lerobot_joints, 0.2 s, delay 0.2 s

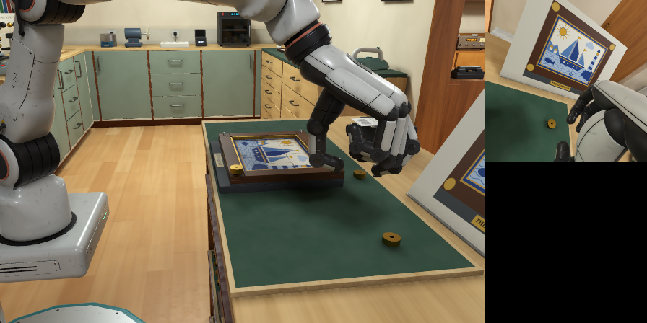R joints 33 19 76 -7 56 -29, 665 -345 120, 0 -1 -100, 92 -39 0, 21, tips 24 37 154, 24 96 157, 9 62 106, -14 57 93, -31 55 84. Torso joints 330. Base. Camera 427 -855 346, 12 93 -36, 99 -13 1
{"j1.pos": 33.3, "j2.pos": 19.3, "j3.pos": 76.1, "j4.pos": -7.0, "j5.pos": 56.1, "j6.pos": -28.8, "grip.pos": 15, "thumb_x.pos": 23.6, "thumb_y.pos": 37.0, "thumb_z.pos": 154.4, "index_x.pos": 23.8, "index_y.pos": 96.1, "index_z.pos": 156.6, "middle_x.pos": 9.2, "middle_y.pos": 61.9, "middle_z.pos": 105.7, "ring_x.pos": -14.4, "ring_y.pos": 57.5, "ring_z.pos": 93.3, "little_x.pos": -30.6, "little_y.pos": 55.3, "little_z.pos": 84.3, "t1.pos": 330.0, "forward.pos": 0.0, "left.pos": 0.0, "turn_left.pos": 0.0}

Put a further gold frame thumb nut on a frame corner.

{"j1.pos": 36.5, "j2.pos": 29.3, "j3.pos": 65.0, "j4.pos": 5.9, "j5.pos": 64.9, "j6.pos": -58.7, "grip.pos": 15, "thumb_x.pos": 23.3, "thumb_y.pos": 37.1, "thumb_z.pos": 154.4, "index_x.pos": 23.6, "index_y.pos": 96.1, "index_z.pos": 156.6, "middle_x.pos": 9.2, "middle_y.pos": 61.9, "middle_z.pos": 105.9, "ring_x.pos": -14.5, "ring_y.pos": 57.6, "ring_z.pos": 93.0, "little_x.pos": -30.1, "little_y.pos": 55.4, "little_z.pos": 83.7, "t1.pos": 329.9, "forward.pos": 0.0, "left.pos": 0.0, "turn_left.pos": 0.0}
